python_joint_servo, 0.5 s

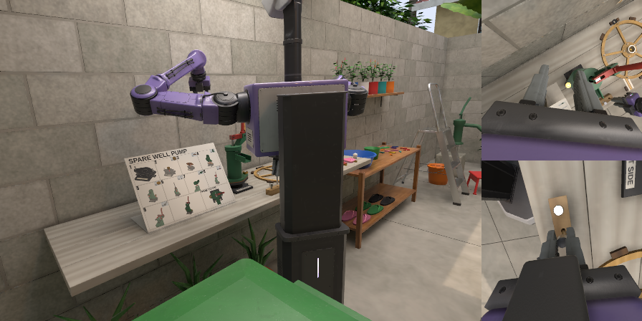R joints 105 23 51 119 -69 -49 -25, 334 -17 897, -13 22 -97, 85 53 0, 16. L joints 122 80 93 121 -48 -111 -109, 462 311 1259, 50 -7 -86, -14 -99 0, 40. Torso joints 823. Base. Camera -929 364 1282, 96 -16 -23, -17 -98 -5
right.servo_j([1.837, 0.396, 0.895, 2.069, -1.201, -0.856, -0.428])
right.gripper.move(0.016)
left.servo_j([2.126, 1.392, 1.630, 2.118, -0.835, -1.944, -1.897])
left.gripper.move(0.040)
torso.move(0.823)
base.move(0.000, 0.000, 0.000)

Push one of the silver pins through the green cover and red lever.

right.servo_j([2.158, 0.215, 1.028, 2.129, -1.044, -1.243, -0.482])
right.gripper.move(0.000)
left.servo_j([2.128, 1.392, 1.631, 2.117, -0.832, -1.947, -1.897])
torso.move(0.822)
